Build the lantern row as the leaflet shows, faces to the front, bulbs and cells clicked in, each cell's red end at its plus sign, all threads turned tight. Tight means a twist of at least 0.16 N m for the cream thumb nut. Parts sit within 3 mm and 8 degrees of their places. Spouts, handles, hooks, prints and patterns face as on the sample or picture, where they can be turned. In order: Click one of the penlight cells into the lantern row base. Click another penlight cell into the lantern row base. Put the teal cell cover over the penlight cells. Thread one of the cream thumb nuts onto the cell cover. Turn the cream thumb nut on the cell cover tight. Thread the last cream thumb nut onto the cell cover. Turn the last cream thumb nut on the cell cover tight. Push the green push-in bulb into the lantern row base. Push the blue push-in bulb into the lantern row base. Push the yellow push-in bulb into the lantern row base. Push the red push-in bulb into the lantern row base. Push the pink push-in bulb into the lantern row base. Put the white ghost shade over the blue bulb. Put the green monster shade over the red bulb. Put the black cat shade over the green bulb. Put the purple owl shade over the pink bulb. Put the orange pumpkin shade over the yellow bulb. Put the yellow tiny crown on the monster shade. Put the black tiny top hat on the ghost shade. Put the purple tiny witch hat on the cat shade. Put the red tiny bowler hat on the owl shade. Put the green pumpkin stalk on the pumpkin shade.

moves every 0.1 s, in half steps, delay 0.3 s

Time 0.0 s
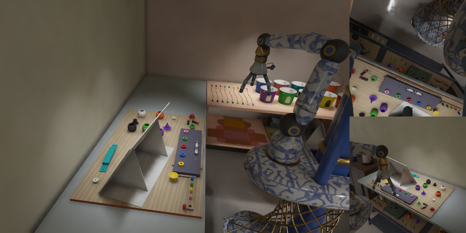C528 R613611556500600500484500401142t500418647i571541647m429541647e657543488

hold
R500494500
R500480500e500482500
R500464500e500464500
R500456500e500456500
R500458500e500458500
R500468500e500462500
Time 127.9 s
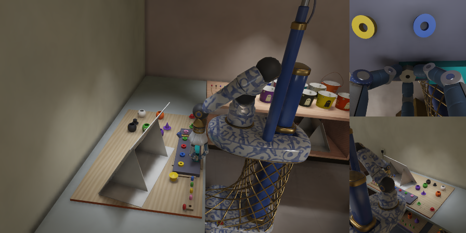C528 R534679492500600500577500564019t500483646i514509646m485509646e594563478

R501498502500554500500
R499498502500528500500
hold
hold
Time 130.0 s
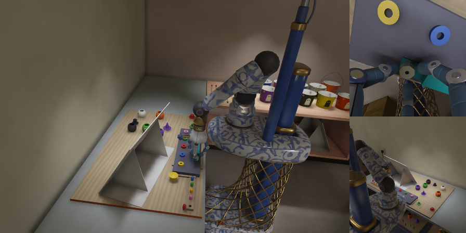C528 R534677493500600500505500600034t500475646i522513646m478513647e590555486

R500498500500388500500
R500498500498388499500e475480530
R500500500498388499500
R500500500500388500500
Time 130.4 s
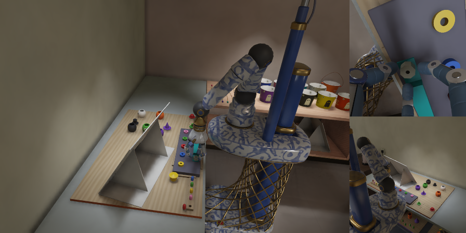C528 R534677493500600500428500570034t500475646i522512646m478513647e585550492

R500498500500388500500
R500498500498388499500
R499500502498388499500e478490527
R499500502500388500500
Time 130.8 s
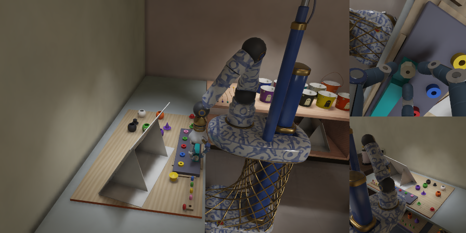C528 R534677493500600501400500493034t500475646i522512646m478513647e580546499

R502500501500388500500
R500498500500390500500
R500498500500388500500
R500500500500388500500
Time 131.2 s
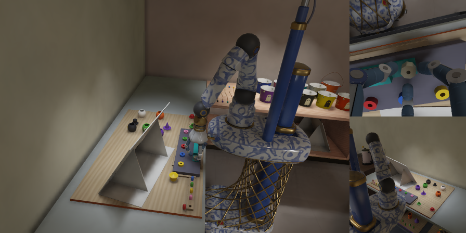C528 R534677493499600500439500421034t500475646i522512646m478513647e575544505

R500500500501388498500t500502500i498499500m503498500
R500500500501388498500t500502499i497498499m504498498e482496520
R500500500498388499500t500507498i491495497m510494496
R500504500498388499500t500501500i499499500m502499500
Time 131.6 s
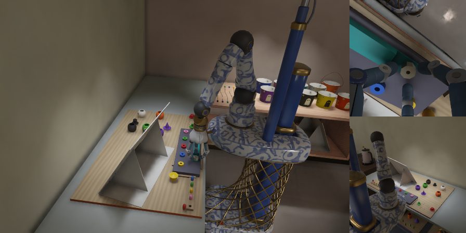C528 R534677493499600500509500400034t500475646i522512646m478513647e571543510

R499508502500388500500t500505499i494497498m507496498
R500508500500388500500t500498502i503502502m496502502
R500506500498388499500t500498501e477504516
R499506502498388499500i504502502m495504502
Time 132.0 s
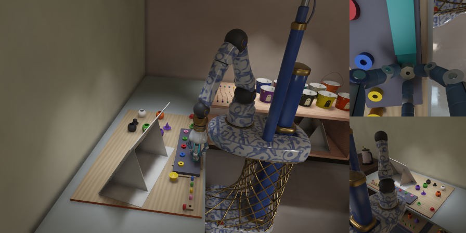C528 R534678493500600500586500449022t500480645i516509645m484509645e565543515

R500504500500392500500m498502501
R500502500500418500500
R499500502500444500500t500502500i499498500m503499500e484504520
R499500502498472499500t500505500i497497500m505498500
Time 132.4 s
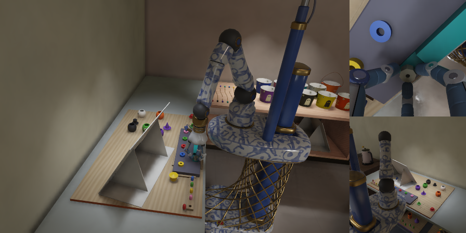C528 R534679493500600500595500530028t500478646i518511646m480511647e560543519

Rm505497500
Rt500505500i496498500m502499500
Rt500503498i496498498m505497497
Rt500508496i489494494m512493494
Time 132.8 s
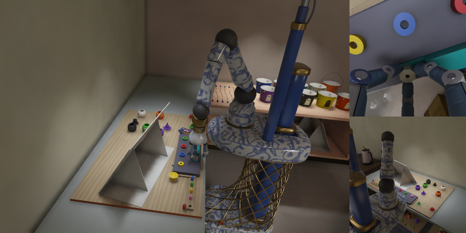C528 R534679493500600499584500554023t500481646i516509646m483510647e558544522

Rt500510495i487493492m515492492
hold
Rt500509496i488494494
Rm513492493
hold
R500498500500506500500
R500500500502530501500
R500500500502560501500
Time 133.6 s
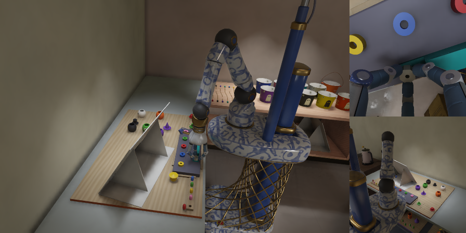C528 R534679493500600499585500553019t500483646i515508646m484509646e557544522

R500498500500586500500
R500498500500600500500t500510495i485494493m515491492
R500500500500604500500t500512494i484493491m517490490
R500500500502606501500t500513494i482492490m518489489
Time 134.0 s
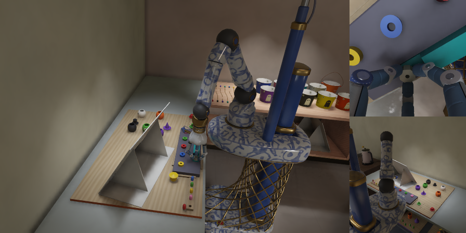C528 R534679493500600500599500515019t500483646i515508646m484509646e559544520

R500498500502606501500t500513494
R501498498502606501500m518488489e525500470
R500498500500606500500
R498498499500606500500
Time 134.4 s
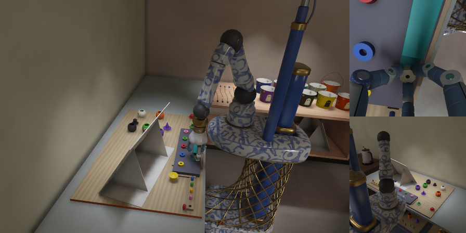C528 R534679493500600500581500441018t500483646i515508646m485510646e563543515

R498500499502606501500
R498500499502606501500
R498498499500606500500e525504472
R498498501500606500500
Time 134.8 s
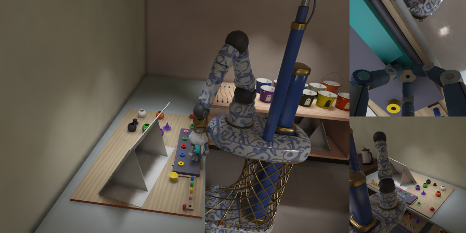C528 R535679493500600500514500401018t500483646i515508646m485510646e567544510

R498500501502604501500
R498500501502604501500i481493489
R499498502502606501500
R499498502500606500500
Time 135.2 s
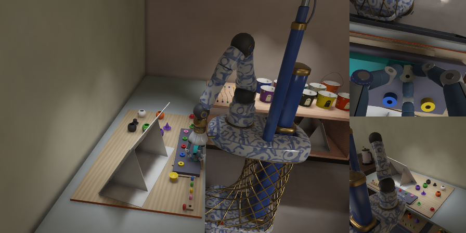C528 R535679492500600500439500421018t500483646i515508646m485509646e572545504

R499500504500606500500e523512471
R499500504502606501500
R499498504502606501500
R499500504500606500500
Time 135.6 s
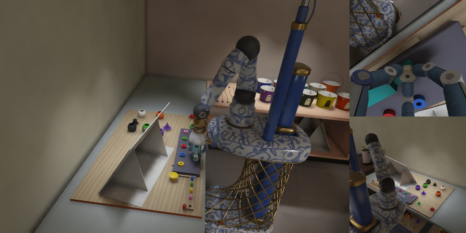C528 R534679492500600500401500488018t500483646i515508646m485509646e577547499

R501500504500606500500e525518470
R501500504502606499500
R501500504502604499500
R501498504502604501500
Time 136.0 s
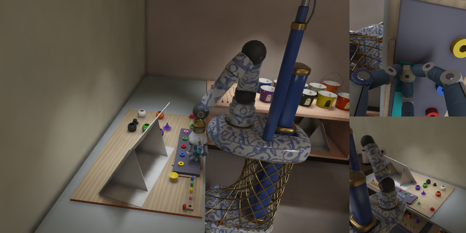C528 R534679492500600499422500563018t500483646i515508645m484509646e582550492

R503500503502606501500e527522470
R503500503502606501500i481494490
R501498502501604498500
R501500502501606498500e525528472
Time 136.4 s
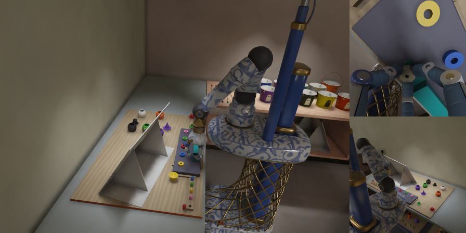C528 R534679492500600500491500600018t500483646i515508645m484509646e587555486

R501500502502606501500
R504498501502606501500
R502500501501606498500
R502500501501600498500e519528478
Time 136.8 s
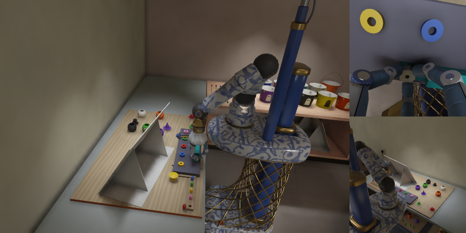C528 R534679493500600499557500582018t500483646i514508645m484509646e591559482

R502498501502580501500t500511494i484496492m515489491
R500498500502554501500t500509496i486498494m511490494
R500500500500528500500t500510495i483498492m512488492
Rt500512494i480497490m513486491
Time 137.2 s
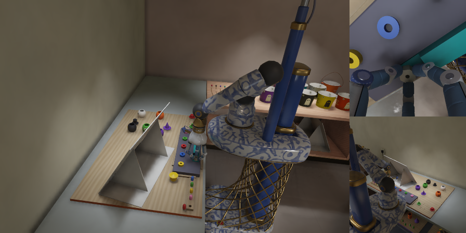C528 R534679493500600499599500516019t500483646i516507646m485511646e596566476

Rt500513493i478496489m514484490
hold
Rt500510495i483497492m512489493
R499498502t500503499i494499498m504496498
R499496502t500499500i501500500m499500500
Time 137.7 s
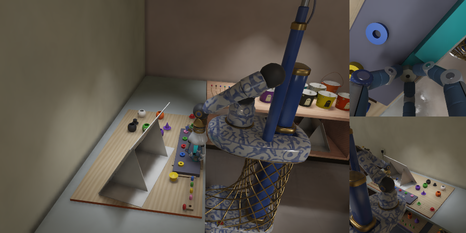C528 R534679492500600499600500504019t500483646i516507646m486511646e597566476

R501494502t500499500i501501500m499500500
R502494501t500498500i501501500m498500500
R500490500t500498500i501502500
R500488500500496500500t500495500i504503500m496502500
R500492500500470500500i504504500m495501500
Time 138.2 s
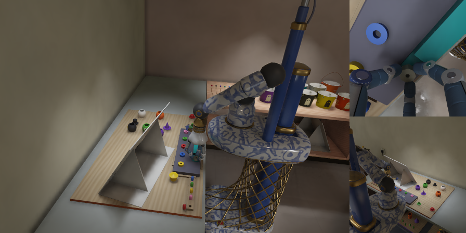C528 R534679493500600499600500504023t500481646i518507646m484513647e597566476

R500496500500442500500t500499500i500502500m498499500
R500498500500420500500m500498500e486482513
R500500500500406500500
R500506500500400500500m500499500
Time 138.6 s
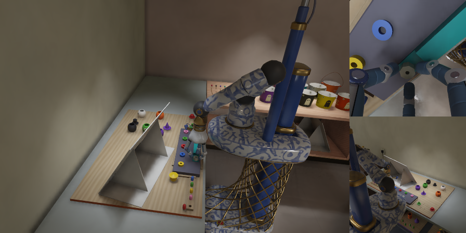C528 R534677493500600499597500526031t500477646i521511646m480513647e597563479

R500508500498400499500e476480520
R500508500498400499500e478482521
R500506500500400500500e478482521
R499504502500400500500
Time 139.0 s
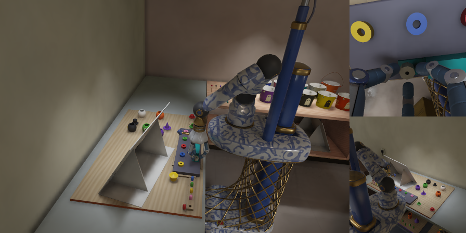C528 R534678493500600499555500583029t500478646i519511646m481512647e592558482

R500502500498404499500
R500502500498424499500
R500500500500450500500t500502500i498499500m502498500e493492510
R500498500500476500500t500504500i496498500m504497500
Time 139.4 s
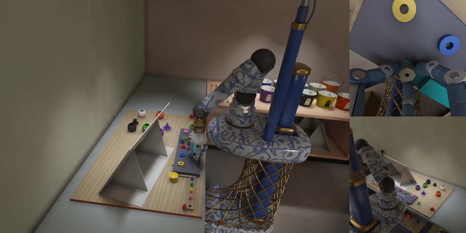C528 R534679493501600500493500600029t500478646i519511646m481512647e588555486

hold
Rt500499500i496498500m504498500
R500500500500500500500t500501500i499500500m501499500
Rt500507497i493496496m508496496
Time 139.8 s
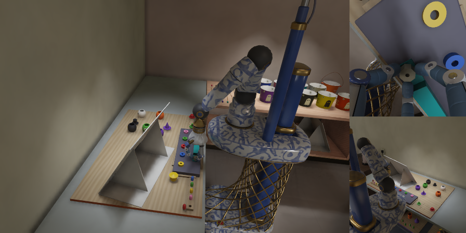C528 R534679493501600500462500593024t500480646i517510646m483510647e585553489

Rt500513495i486492492m515492491
Rt500515493i482490489m519489488
hold
Rt500509496i488494494m512493493
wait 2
R499500502500514500500
R499500502500530500500
R502498501500542500500
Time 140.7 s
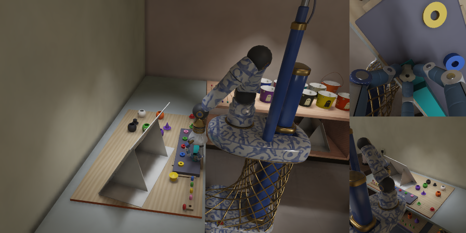C528 R534679492501600500462500593019t500482646i515509646m485509646e585553489

R500498500500548500500t500510495i486495493m513491493
R499500502502550501500t500511495i482495492m513489492e516514482
R500500500502552501500t500513494i479496490m513487491
R498498501500552500500i478497490m512485491
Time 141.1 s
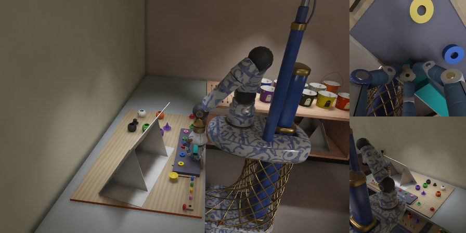C528 R534679493501600500485501599019t500482646i517506646m487510646e586554488

R498498501500550500500i477497489
R498500501500538500500i477498489m511484491
R500500500500488500500
Ri476499489m509482491
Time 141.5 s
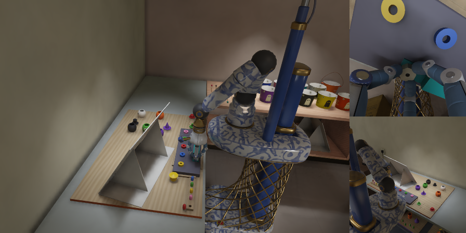C528 R535679493501600500527500596019t500482646i518505646m489511645e589557484

hold
hold
hold
R500500500500514500500
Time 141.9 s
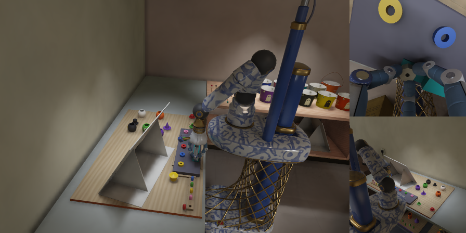C528 R535679493501600500521500598018t500482646i517507646m488510645e589556485

R500500500500526500500t501513493i477498489m510482491
R499500502500534500500
R499500502500538500500
R500498500500532500500t501513494i476500489m509481491e512514487
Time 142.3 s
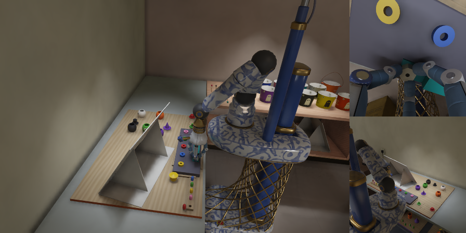C528 R535679493501600500530500596018t500482646i517507646m488511645e589557484

R499498502502522501500
Rt501513494i475502489m508479491
hold
hold
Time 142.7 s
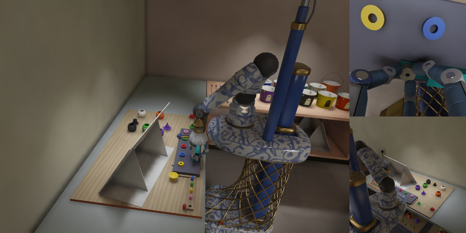C528 R535679492500600500549500587018t500482646i517506646m489511645e591559482

Rt501507497i488499495m505491496
R499498502t500501500i500499500m501500500
R499496502t500499500i501501500m499500500
R498492501t500499500i500502500m498500500
R499490502t500498499i500502499m497500499
R500488500t500498499i502502500m497500499
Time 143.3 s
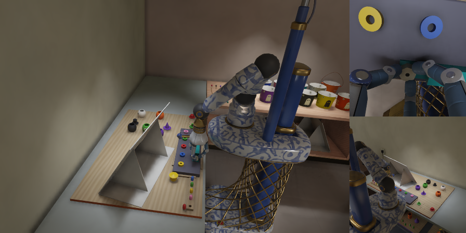C528 R535679492500600500550500587021t500481646i519505646m489513646e592559482

Rt500496500i503503500m494502500
R500496500i503504501m494501501
Ri502504501m494500501
Rt500498501
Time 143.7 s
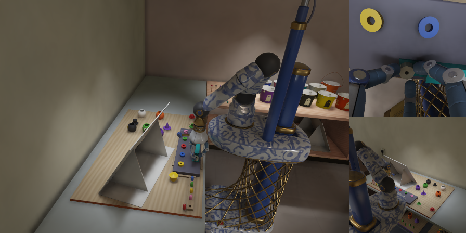C528 R534677493500600500551500586024t500479646i519507645m486512645e593558483

R500498500
R500484500
R499468496i500501500
R496462478500488500500
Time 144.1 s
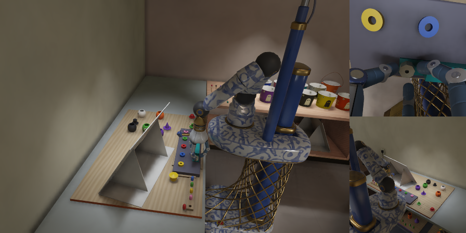C528 R535677493500600500551500586033t500475646i522512646m479513646e593558483

R492466456498474499500t500503500i498499500m501499501
R486480432498462499500t500505500i496498500m503498501
R484492417500452500500t500505500m503497500
R482498408500446500500t500503499i497498499m503498499
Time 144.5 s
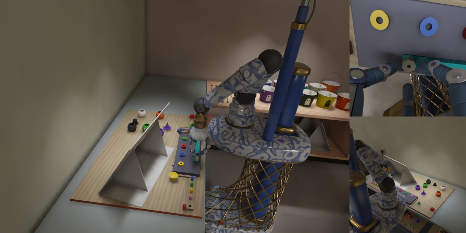C528 R534670489500600500545500589034t500475647i522513647m479513646e596555486

R483500406498446499500t500508497i491495496m509494496e490526476
R482500408498448499500t500503499i497498499m503498499
R484502410498450501500t500506498i493496497m508496497
R484504423498458501500t500496502i504502502m497502502
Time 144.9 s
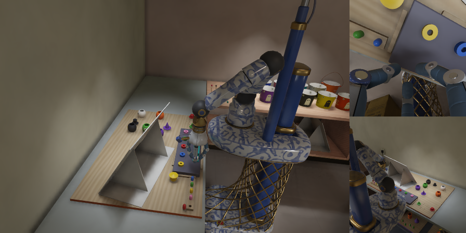C528 R531668471501600500511500599024t500480646i518510646m482510646e595559482

R488508440498466501500
R493516467498480501500
R497522487498492499500
R499514498
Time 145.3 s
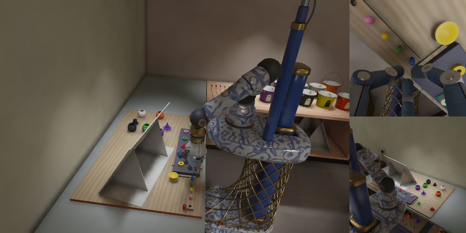C528 R527669453500600500476500597016t500483646i514508645m486508645e592564477

hold
R502500501
hold
R500500500
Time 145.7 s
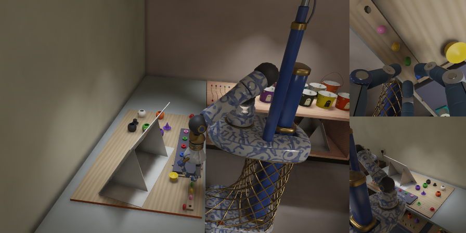C528 R527672450500600500470500595023t500480647i517510646m484510646e591566476

hold
R499508502
R499524502499500502500
R499536502
R500540500
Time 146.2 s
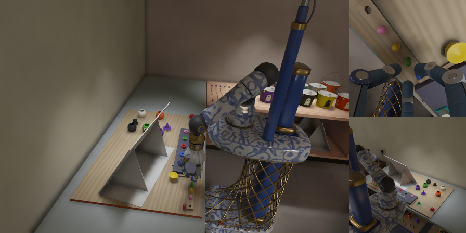C528 R527672450500600500470501595023t500480647i517510646m483510646e591566476

R500536500e497522487
R500524500
R500512500
hold
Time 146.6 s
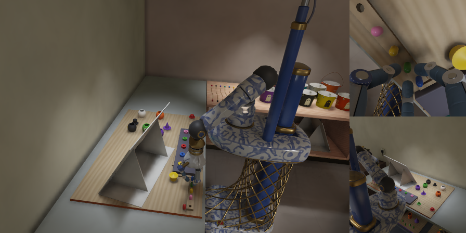C528 R527680450500600500470500595023t500480647i517510646m483510646e589571474

hold
Rt500503500i498499500m502499500
Rt500506500i496498500m504498500
hold
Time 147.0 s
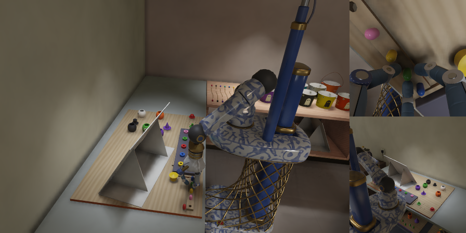C528 R527683450500600499470500595023t500480647i517510646m483510646e589572473

Rt500506500i496498500m504497500
Rt500505500i496498500m504497500
Ri496498500m504497500
Rt500500499i498499500m500500499
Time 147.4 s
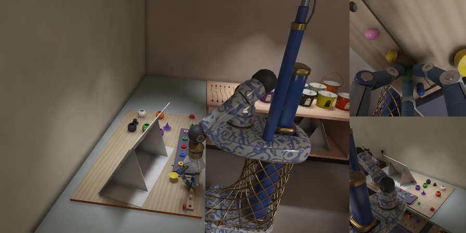C528 R527683450500600499470500595014t500486647i514508646m487508647e589572473

Rt500507497i494497497m507496496
R499502502t500512494i489493493m513493492
Rt500513493i487492491m515491491
Rt500510495i490494494m512493493
